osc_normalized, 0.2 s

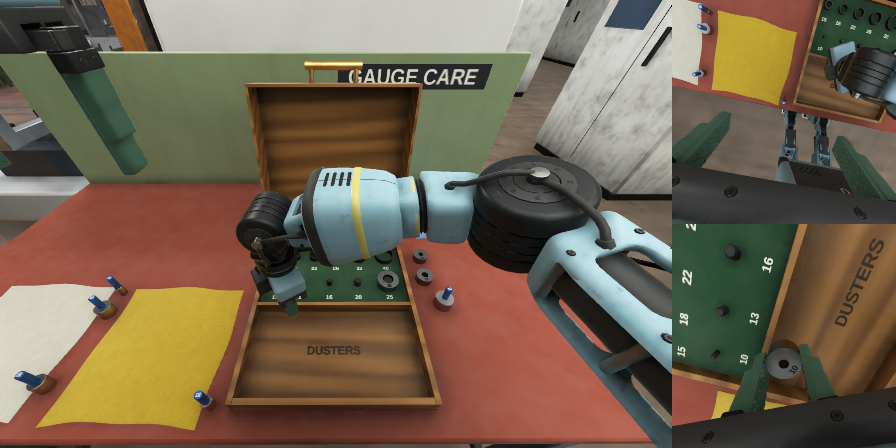R 443 97 75, 0 -1 -100, -86 -51 0, 32. L 365 232 423, 0 0 -100, 0 -100 0, 110. Base. Head 0 41. Camera 175 1 517, 75 0 -66, 0 -100 0

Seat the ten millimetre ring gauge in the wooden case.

[0.012, 0.125, -0.003, 0.003, 0.001, -0.017, 0.99, 0.000, 0.000, 0.000, 0.000, 0.000, 0.000, -1.00, 0.000, 0.000, 0.000, 0.000, 0.000]
